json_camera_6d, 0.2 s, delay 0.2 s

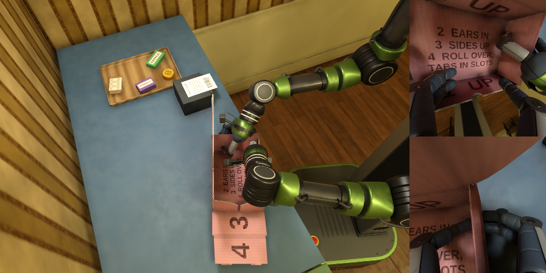R 58 35 1035, -52 53 67, 5 -77 64, 12, tips 0 -15 127, 12 14 129, -12 15 129. L 143 90 919, 6 21 98, 3 -98 21, 76, tips 0 47 145, 12 -46 147, -12 -46 146. Base. Camera 921, -3 -52 -86
{"right": {"position": [0.058, 0.035, 1.035], "rotation": [-0.855, -0.362, -0.372, 0.045, -0.766, 0.641], "gripper": 0.012, "thumb": [0.000, -0.015, 0.127], "index": [0.012, 0.014, 0.129], "middle": [-0.012, 0.015, 0.129]}, "left": {"position": [0.143, 0.090, 0.919], "rotation": [-0.998, -0.018, 0.066, 0.031, -0.977, 0.210], "gripper": 0.076, "thumb": [0.000, 0.047, 0.145], "index": [0.012, -0.046, 0.147], "middle": [-0.012, -0.046, 0.146]}, "base": [0.000, 0.000, 0.000]}

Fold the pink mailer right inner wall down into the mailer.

{"right": {"position": [0.058, 0.036, 1.035], "rotation": [-0.856, -0.362, -0.370, 0.044, -0.763, 0.645], "gripper": 0.000, "thumb": [0.000, -0.003, 0.120], "index": [0.012, 0.006, 0.126], "middle": [-0.012, 0.007, 0.125]}, "left": {"position": [0.146, 0.093, 0.982], "rotation": [-0.998, -0.015, 0.066, 0.029, -0.979, 0.203], "gripper": 0.075, "thumb": [0.000, 0.047, 0.146], "index": [0.012, -0.046, 0.147], "middle": [-0.012, -0.046, 0.146]}, "base": [0.000, 0.000, 0.000]}
